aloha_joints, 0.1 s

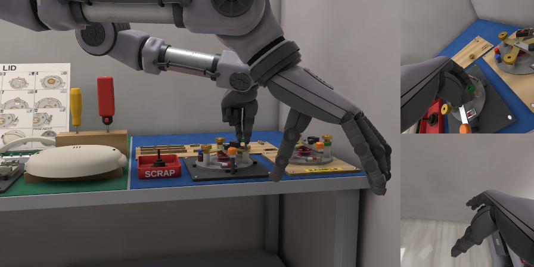R joints 28 -15 58 161 50 -170, 623 -8 113, 0 0 -100, 100 0 0, 96, tips 15 -12 123, 26 105 124, 5 106 125, -16 106 122, -40 102 103. L joints 16 8 63 -26 -93 113, 432 450 72, 0 0 -100, 42 -91 0, 14, tips 15 -32 124, 22 -63 125, 5 -59 125, -12 -42 56, -28 -40 51. Torso joints 756. Base. Camera 627 -523 253, -30 94 -17, 95 30 -1
[0.274, 0.144, 1.101, -0.458, -1.630, 1.975, 0.15, 0.015, -0.032, 0.124, 0.022, -0.063, 0.125, 0.005, -0.059, 0.125, -0.012, -0.042, 0.056, -0.028, -0.040, 0.051, 0.494, -0.261, 1.005, 2.803, 0.876, -2.961, 1.00, 0.015, -0.012, 0.123, 0.026, 0.105, 0.124, 0.005, 0.106, 0.125, -0.016, 0.106, 0.122, -0.040, 0.102, 0.103, 0.756, 0.000, 0.000, 0.000]

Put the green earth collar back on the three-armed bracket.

[0.212, 0.143, 1.172, -0.491, -1.539, 1.834, 0.00, 0.015, -0.041, 0.121, 0.022, -0.059, 0.124, 0.005, -0.054, 0.123, -0.012, -0.042, 0.056, -0.027, -0.040, 0.051, 0.493, -0.261, 1.005, 2.803, 0.876, -2.961, 1.00, 0.015, -0.012, 0.123, 0.026, 0.105, 0.124, 0.005, 0.106, 0.125, -0.016, 0.106, 0.122, -0.040, 0.102, 0.103, 0.756, 0.000, 0.000, 0.000]
